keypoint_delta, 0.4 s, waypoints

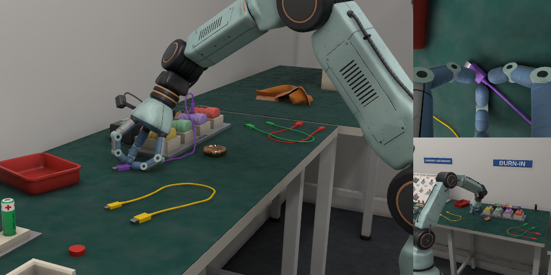R -154 374 1160, -44 84 -31, 69 54 48, 19, tips 0 -18 132, 15 9 132, -15 8 132. Base. Camera 381, 1 26 97, 100 -3 0

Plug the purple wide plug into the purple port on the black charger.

R499506499506504505494495496t500506500i496498501m504498501 B500500500
